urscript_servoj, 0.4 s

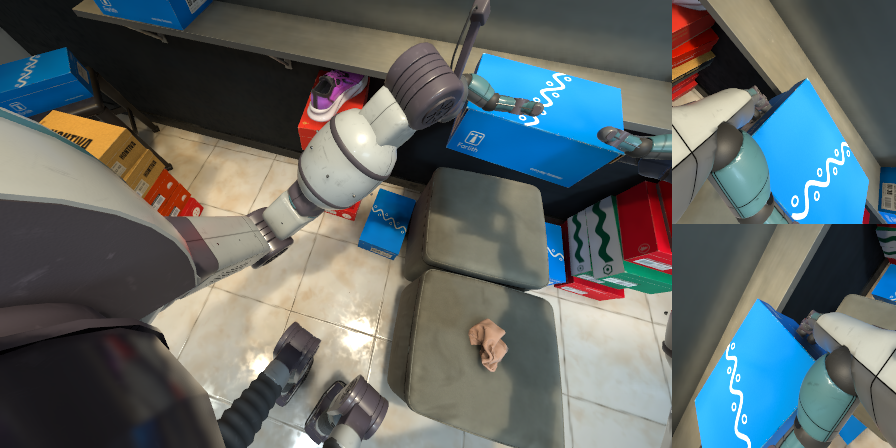R joints 63 34 -14 110 63 -70 93, 793 -133 856, 11 96 -27, 78 -25 -57, 119, tips 22 -44 130, 30 160 130, 6 161 131. L joints 56 13 -19 127 13 -84 121, 758 36 862, 56 -78 -28, -58 -61 54, 119, tips 21 44 130, 30 -159 130, 6 -161 131. Torso joints 282. Base. Head 37 65. Camera 227 37 1208, 33 26 -91, 61 -79 0
servoj([1.0979, 0.5932, -0.2507, 1.9200, 1.0984, -1.2156, 1.6177]) # right
rq_move(0) # right
set_thumb([0.022, -0.044, 0.130]) # right
set_index([0.030, 0.160, 0.130]) # right
set_middle([0.006, 0.161, 0.131]) # right
servoj([0.9816, 0.2295, -0.3374, 2.2165, 0.2235, -1.4689, 2.1113]) # left
rq_move(0) # left
set_thumb([0.021, 0.044, 0.130]) # left
set_index([0.030, -0.159, 0.130]) # left
set_middle([0.006, -0.161, 0.131]) # left
set_torso([0.282])
set_base([0.000, 0.000, 0.0000])
set_head([0.6531, 1.1360])

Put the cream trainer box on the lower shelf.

servoj([1.2396, 0.5590, -0.2668, 1.7352, 1.3255, -1.2765, 1.4224]) # right
set_index([0.030, 0.151, 0.135]) # right
set_middle([0.008, 0.131, 0.142]) # right
servoj([1.1008, 0.2426, -0.4291, 2.1564, 0.2397, -1.4431, 2.2461]) # left
set_index([0.029, -0.150, 0.135]) # left
set_middle([0.008, -0.131, 0.142]) # left
set_base([0.000, 0.000, -0.0001])
